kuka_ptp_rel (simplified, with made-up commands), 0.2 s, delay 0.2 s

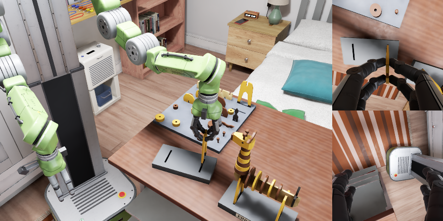R joints 3 -32 86 34 136 126 -47, 397 -194 89, -23 0 -97, -97 1 23, 126, tips 18 -74 147, 18 74 147, -18 74 147, -18 -74 147. L joints 4 28 34 43 46 -130 -106, 631 262 175, 0 0 -100, 86 51 1, 0, tips 18 7 147, 18 -9 147, -18 -8 146, -18 8 146. Torso joints 821. Base. Camera 1124 -289 855, -62 48 -62, 63 77 -3

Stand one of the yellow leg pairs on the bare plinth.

L: PTP_REL {A1 -0.07, A2 -0.14, A3 0.01, A4 0.07, A5 -0.07, A6 0.10, A7 0.00}
L: GRIP(0.0)
